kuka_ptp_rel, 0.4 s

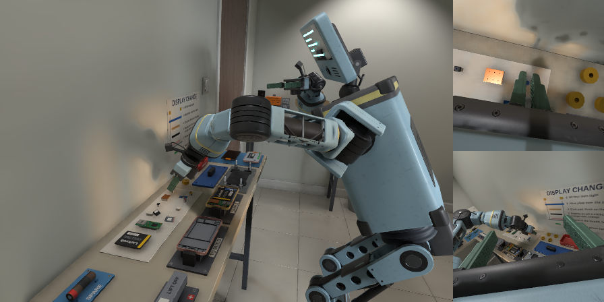R joints 91 23 -21 139 -119 75 35, 416 -36 369, 50 86 -7, 85 -51 -11, 110. L joints -30 124 40 101 -111 48 72, 606 416 20, 50 16 -85, 30 -95 0, 9. Torso joints 372. Base. Camera -43 1112 459, 50 -81 -30, -85 -53 4

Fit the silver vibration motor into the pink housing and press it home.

R: PTP_REL {A1 0.09, A2 -0.06, A3 -0.07, A4 0.05, A5 -0.08, A6 0.07, A7 0.11}
L: PTP_REL {A1 7.13, A2 -5.00, A3 -0.75, A4 4.17, A5 3.31, A6 3.22, A7 -6.39}
L: GRIP(8.6)
